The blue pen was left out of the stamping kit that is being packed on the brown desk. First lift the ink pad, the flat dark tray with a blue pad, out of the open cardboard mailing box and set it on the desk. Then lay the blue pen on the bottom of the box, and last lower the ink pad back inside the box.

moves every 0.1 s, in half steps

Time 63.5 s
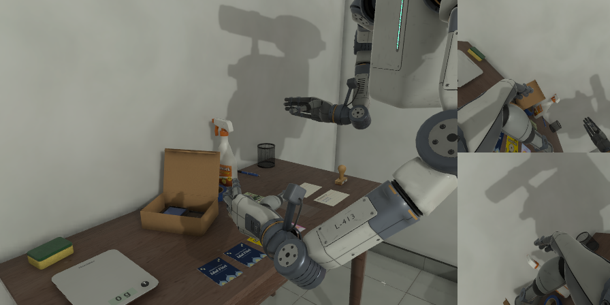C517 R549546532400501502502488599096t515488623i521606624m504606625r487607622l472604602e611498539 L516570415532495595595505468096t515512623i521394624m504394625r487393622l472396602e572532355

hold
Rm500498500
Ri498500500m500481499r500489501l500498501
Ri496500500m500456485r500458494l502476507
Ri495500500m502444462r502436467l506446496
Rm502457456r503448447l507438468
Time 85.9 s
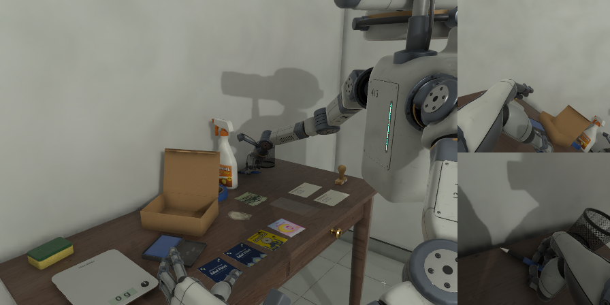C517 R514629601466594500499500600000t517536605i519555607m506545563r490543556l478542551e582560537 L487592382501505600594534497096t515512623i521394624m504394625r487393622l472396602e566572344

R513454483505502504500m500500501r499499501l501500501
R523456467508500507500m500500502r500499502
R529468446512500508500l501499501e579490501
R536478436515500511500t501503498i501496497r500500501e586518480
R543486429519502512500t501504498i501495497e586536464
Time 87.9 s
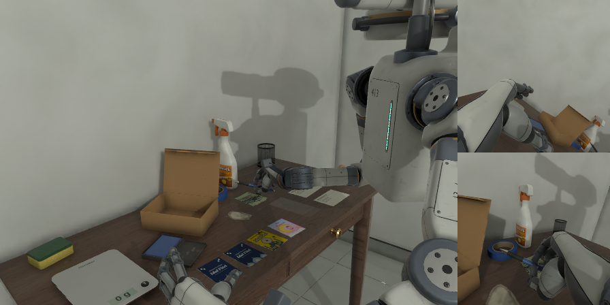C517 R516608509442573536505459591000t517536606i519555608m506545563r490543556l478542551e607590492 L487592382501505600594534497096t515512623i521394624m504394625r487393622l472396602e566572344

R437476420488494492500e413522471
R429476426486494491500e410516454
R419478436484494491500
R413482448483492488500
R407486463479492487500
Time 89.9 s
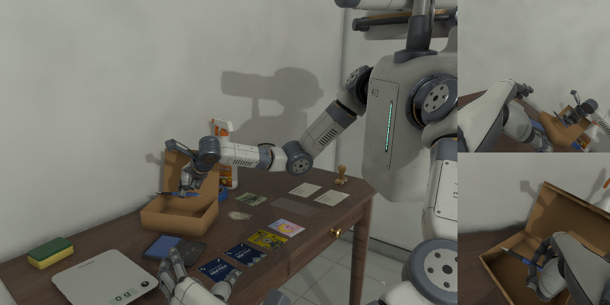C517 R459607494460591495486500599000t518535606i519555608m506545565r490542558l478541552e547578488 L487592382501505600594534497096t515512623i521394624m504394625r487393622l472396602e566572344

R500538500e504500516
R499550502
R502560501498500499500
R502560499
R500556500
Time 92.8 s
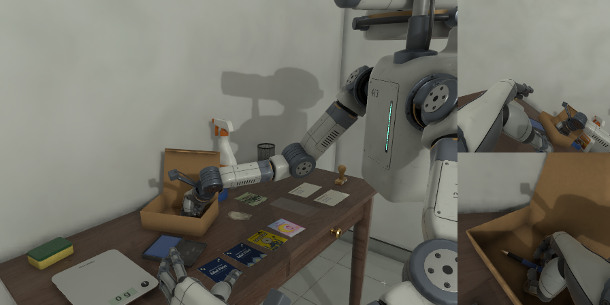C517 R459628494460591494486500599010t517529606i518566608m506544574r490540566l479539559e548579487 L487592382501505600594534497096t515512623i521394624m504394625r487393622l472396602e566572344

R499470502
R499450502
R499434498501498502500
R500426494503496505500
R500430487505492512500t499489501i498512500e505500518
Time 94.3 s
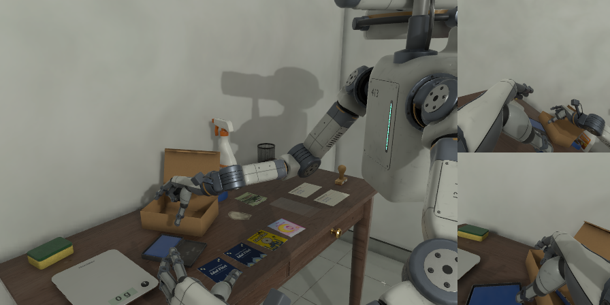C517 R453605468445583501435456562063t515494625i515599625m506544574r490540566l479539559e553581493 L487592382501505600594534497096t515512623i521394624m504394625r487393622l472396602e566572344

R487508460523472453500
R486506462520474450500
R486506464516474448500
R487506469513476450500
R490504472510478453500
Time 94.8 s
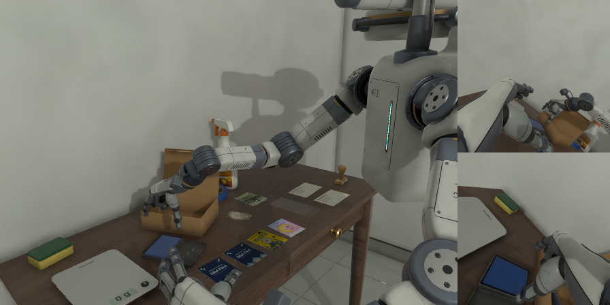C517 R451607460483598507410482540063t515494625i515599625m506544574r490540566l479539559e539570485 L487592382501505600594534497096t515512623i521394624m504394625r487393622l472396602e566572344

R492504477507484464500
R494502486503490476500
R498502493502494488500
hold
R500500500501500498500
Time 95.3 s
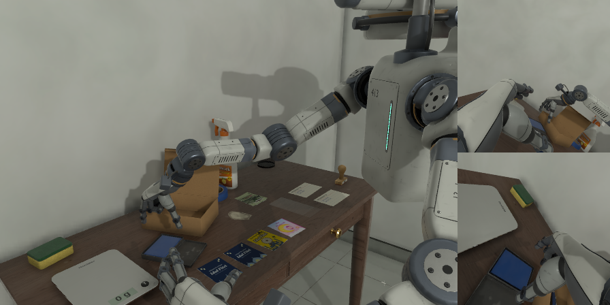C517 R451608456503599510405500532063t515494625i515599625m506544574r490540566l479539559e533563478 L487592382501505600594534497096t515512623i521394624m504394625r487393622l472396602e566572344

hold
hold
hold
R500510500
R501520498
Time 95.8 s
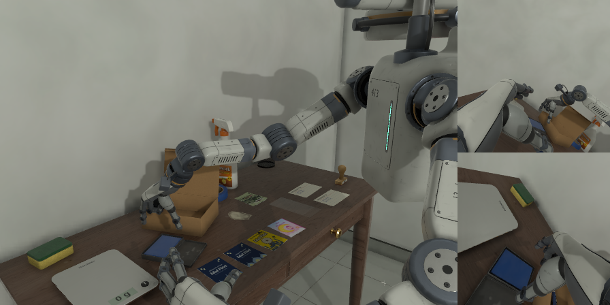C517 R451609457504599510405500532063t515494625i515599625m506544574r490540566l479539559e532562478 L487592382501505600594534497096t515512623i521394624m504394625r487393622l472396602e566572344

R502536499
R502548499
R502556499
R502554499499502502500
R502542501
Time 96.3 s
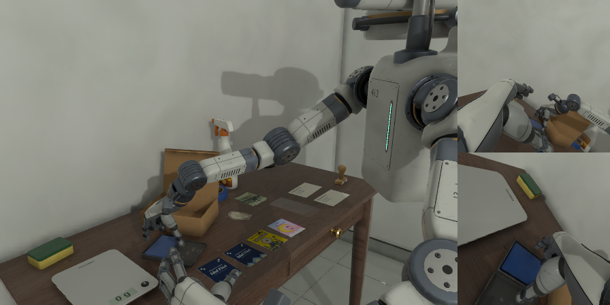C517 R451622456503599510405500533063t515494625i515599625m506544574r490540566l479539559e534564475 L487592382501505600594534497096t515512623i521394624m504394625r487393622l472396602e566572344

R500530500
R498518499
R498508499
R500504500
Rt500501500
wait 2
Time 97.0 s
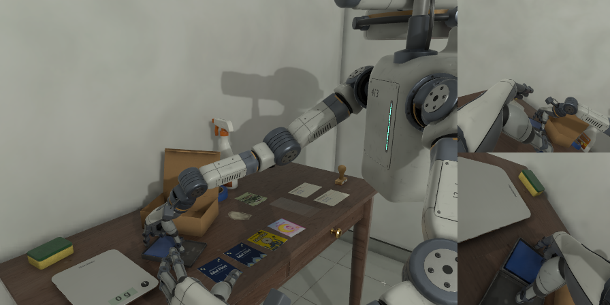C517 R451626456503599510405500533063t514494624i515599625m506544574r490540566l479539559e534564472 L487592382501505600594534497096t515512623i521394624m504394625r487393622l472396602e566572344

Rt501501500
Rt501506500i500494500
R500498500t501511499i500488495
R500496500t501513495i500488493
Rt500512490i499494495
R499498502t501509498i500495503
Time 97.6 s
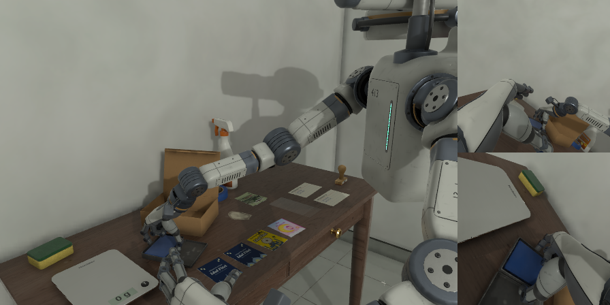C517 R451625456503599510405500533046t515505620i515589620m506544574r490540566l479539559e534564473 L487592382501505600594534497096t515512623i521394624m504394625r487393622l472396602e566572344

Rt500506505i501487505m500500497r500500497l501501498
Rt500509507i502478502
Rt499511504i501480500m500500497r500500497l501500497
Rt500518500i501484494m500500497r500500497l500500498
Rt501520500m500500497r500500497l500500498
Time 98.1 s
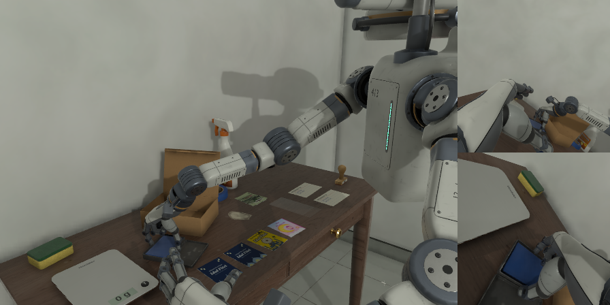C517 R451625456503600509405500533046t515503624i515585624m506544570r490540562l479539556e534564473 L487592382501505600594534497096t515512623i521394624m504394625r487393622l472396602e566572344

Ri501486495m500500497r500500497l500500498
R500502500t501518500m500500497r500500497l501501498
R500496500
R500486500m500500497r500501497l500501498
R499466502
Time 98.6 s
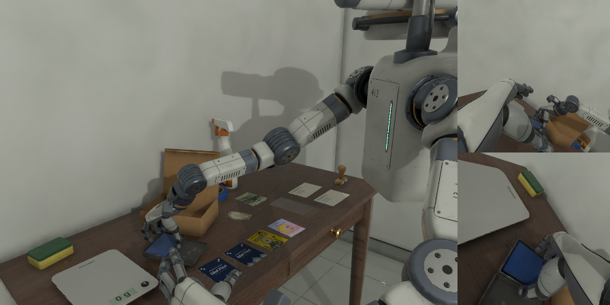C517 R451623456504599509406501533046t515504624i515585621m506544566r490540559l479541553e534564474 L487592382501505600594534497096t515512623i521394624m504394625r487393622l472396602e566572344

R498446501t501519500m500500497l500500498
R499432502
R500426508m500501498r500501499l500501499e491486529
R499432523498498499500e491486537
R500444542496498499500
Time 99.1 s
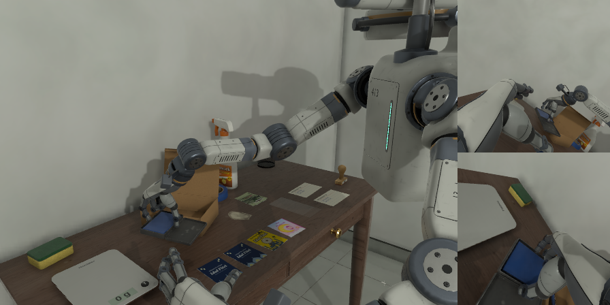C517 R451606458503600509405500532046t515504624i515586621m506545563r490541557l478541551e533563481 L487592382501505600594534497096t515512623i521394624m504394625r487393622l472396602e566571344

R500460561494498498500t501518499r499502499
R502474576494498498500
R503484587494498498500
R502490590494498498500
R502496590494500498500
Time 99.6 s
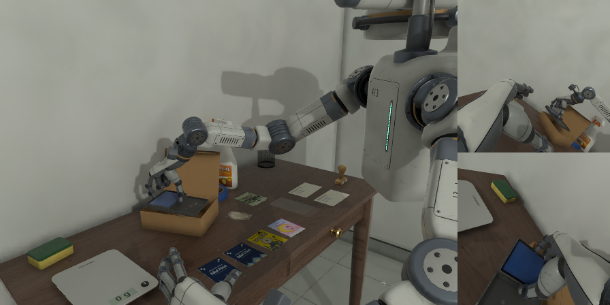C517 R452599479504600504405503530046t516504624i515586621m506545562r490543556l478542551e536563496 L487592382501505600594534497096t515512623i521394624m504394625r487393622l472396602e566572344

R501498584494500500500
R502500574494498500500t500517500
R501502565494498498500
R502504549
R499502529
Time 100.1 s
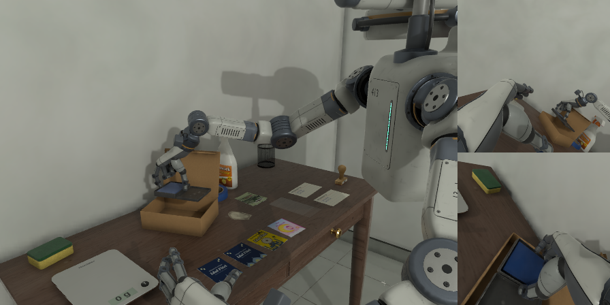C517 R453600498505600499404505529046t515504624i515586621m506545562r490543556l478542551e540562506 L487592382501505600594534497096t515512623i521394624m504394625r487393622l472396602e566572344

R501500511500500500500
hold
R500500500
hold
R500502500
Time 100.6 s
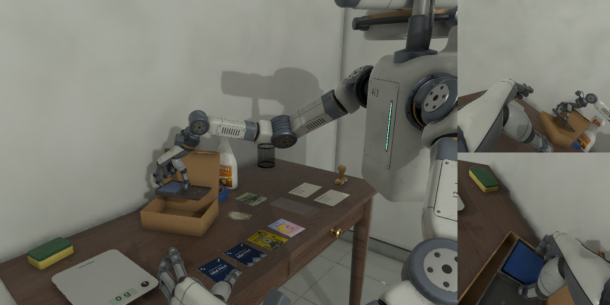C517 R453600499505600499404505529046t515504624i515586621m506545562r490543556l478542551e540562507 L487592382501505600594534497096t515512623i521394624m504394625r487393622l472396602e566572344

R500506500499498502500
R498516499
R498532499499498502500
R498546499499496502500
R498556499
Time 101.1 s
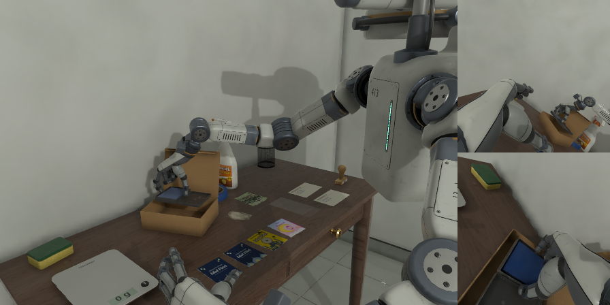C517 R452606499503600499404504527046t515504624i515586621m506545562r490543556l478542551e541564506 L487592382501505600594534497096t515512623i521394624m504394625r487393622l472396602e566572344

R500560500
R500556500
R500550500
R501538498
R500526500
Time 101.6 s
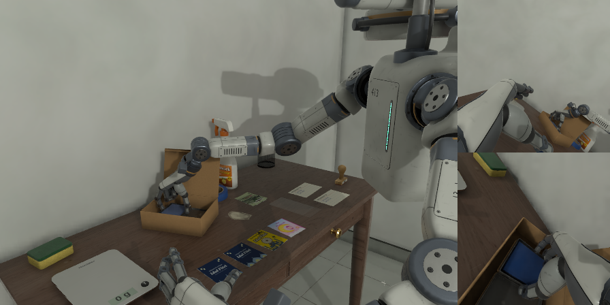C517 R452620499503600499404504526046t515504624i515586621m506545562r490543556l478542551e542567503 L487592382501505600594534497096t515512623i521394624m504394625r487393622l472396602e566572344

R500516500
R500510500t499517500i502485499
hold
R502506501499500502500
hold
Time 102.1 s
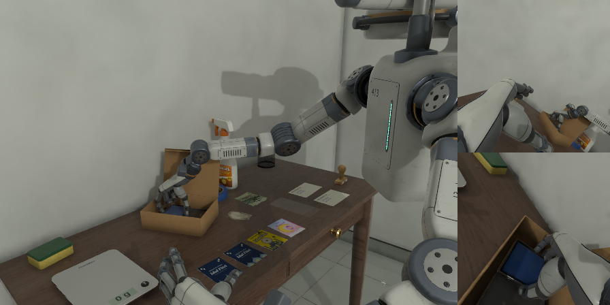C517 R452622499504600498404504526046t515504624i515586621m506545562r490543556l478542551e541567502 L487592382501505600594534497096t515512623i521394624m504394625r487393622l472396602e566572344

hold
R501502502t501512500i501488499
R501500502t500504500i500496500
R501500502t500499501i500501502
Rt500497500i500503504
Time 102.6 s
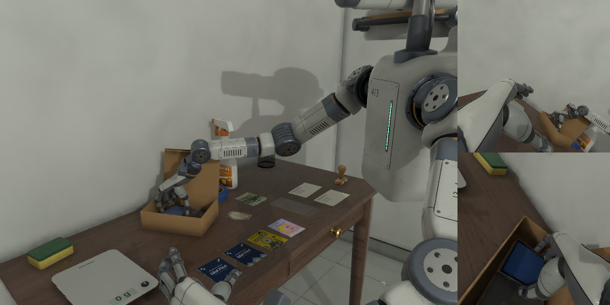C517 R452622499504600498404504526047t515503624i516586621m506545562r490543556l478542551e541567502 L487592382501505600594534497096t515512623i521394624m504394625r487393622l472396602e566572344

Rt501495501i500505504
Rt501492500i500510503m500499505r500498504l501498502
Rt500495500i500507501m500499506r500499504l500499503
Rm500501507r500498507l501498506
R500498500i500499499m500500506r500500504
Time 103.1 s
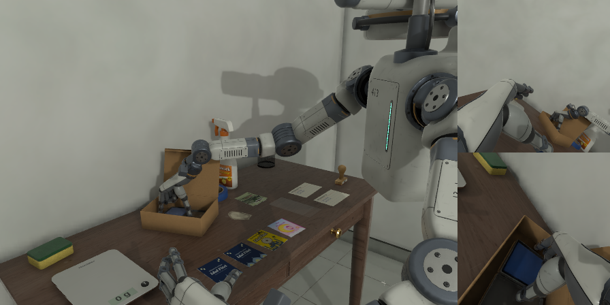C517 R452622499503600498404503526059t515495625i515595627m506544568r490541560l478540555e542568503 L487592382501505600594534497096t515512623i521394624m504394625r487393622l472396602e566572344

R500490500t500501500m500500505r500500504l500500503
R500478500m500499504r500500502l500500502
R500458500r500500502l500500502
R500442500
R501438496500498506500r500500501e505490525
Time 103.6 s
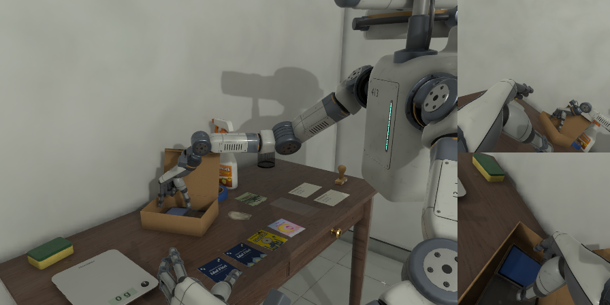C517 R452613499503600498404503527057t515496625i515593627m506544574r490541565l478539559e542566505 L487592382501505600594534497096t515512623i521394624m504394625r487393622l472396602e566572344

R505440491501498511500r500499501
R512456487501498517500
R515470484501496525500
R518484481501494530500
R520488477502496534500
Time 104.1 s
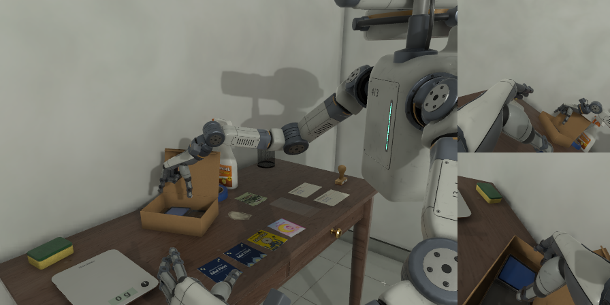C517 R455602495483599499404484523057t515496625i515593627m506544574r490540566l478539559e551570512 L487592382501505600594534497096t515512623i521394624m504394625r487393622l472396602e566571344

R520492475502496534500
R521492473502494534500
R521492473504494535500
R523492472504494535500
R524492468502494534500
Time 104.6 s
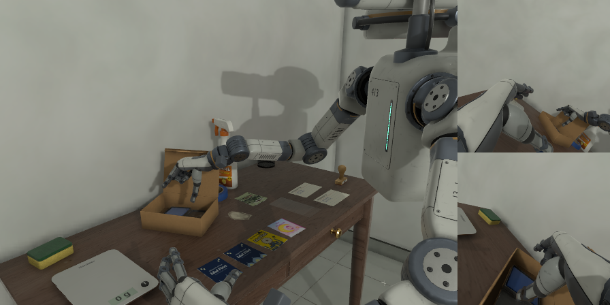C517 R459600489455589501412455518057t515496625i515593627m506544574r490540566l478539559e565579513 L487592382501505600594534497096t515512623i521394624m504394625r487393622l472396602e566571344

R528492465502492534500
R530490457505492533500e554532475
R534488452503490530500e549530469
R539488441501488523500e547526468
R543488436502486515500
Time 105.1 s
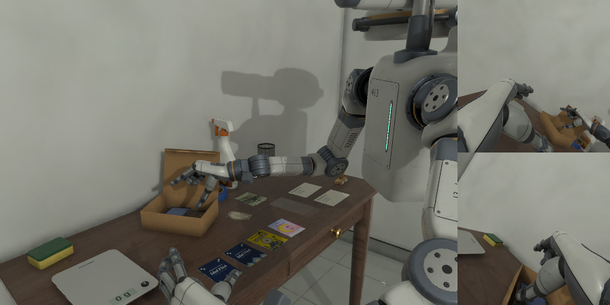C517 R467596475429571497429430509057t515496625i515593627m506544574r490540566l478539559e579587506 L487592382501505600594534497096t515512623i521394624m504394625r487393622l472396602e566572344

R543488436500484506500
R537490442501486498500
R526492458499488496500
R517496472499492496500
R508500488499496496500
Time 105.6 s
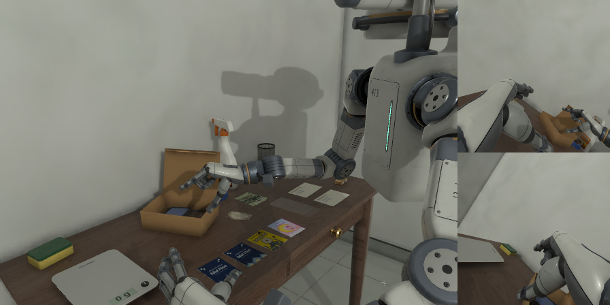C517 R476593462430570489429429501057t515496625i515593627m506544574r490540566l478539559e583588505 L487592382501505600594534497096t515512623i521394624m504394625r487393622l472396602e566572344

hold
hold
R500500500
hold
hold
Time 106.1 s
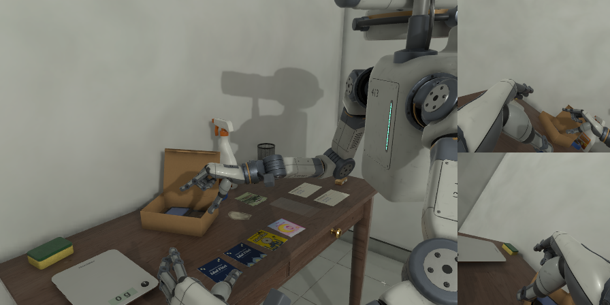C517 R476593461430571489429430501057t515496625i515593627m506544574r490540566l478539559e583588505 L487592382501505600594534497096t515512623i521394624m504394625r487393622l472396602e566572344

hold
hold
hold
hold
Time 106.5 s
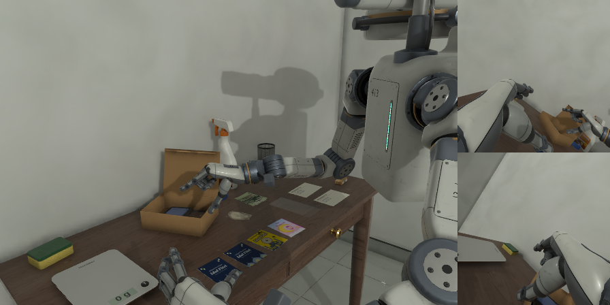C517 R476593461430571489429430501057t515496625i515593627m506544574r490540566l478539559e583588505 L487592382501505600594534497096t515512623i521394624m504394625r487393622l472396602e566572344

hold
hold
hold
hold
hold
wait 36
done
